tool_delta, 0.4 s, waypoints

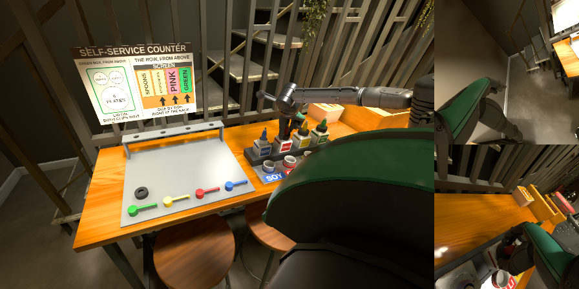R 275 411 635, 1 100 1, 65 -1 76, 34, tips 15 21 124, 24 69 125, 6 72 125, -10 41 58, -21 40 52. L -492 -13 -126, 0 100 0, 71 0 -71, 96, tips 15 12 123, 21 -106 124, 4 -106 125, -13 -107 122, -28 -104 102. Base. Head -45 36. Camera 524, 0 59 81, 100 -1 0

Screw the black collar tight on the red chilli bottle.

R500500500500499494505t501497500i500503500m500503500r500499501l501500500 L500499500500500500500 B500500500
